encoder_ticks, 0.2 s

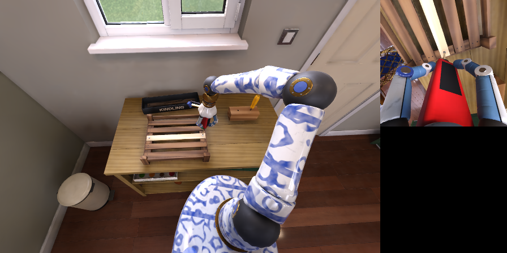R joints 20 45 54 103 -41 55 88, 491 164 171, -2 4 -100, 80 -60 -4, 40, tips 0 -25 145, 27 15 146, -24 14 145. Torso joints 577. Base. Camera 10 162 811, 57 10 -82, 17 -99 0
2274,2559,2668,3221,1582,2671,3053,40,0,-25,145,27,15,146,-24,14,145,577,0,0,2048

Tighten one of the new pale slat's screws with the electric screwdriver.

2270,2569,2661,3221,1577,2664,3055,25,0,6,128,-12,-7,120,13,-7,120,576,0,0,2048
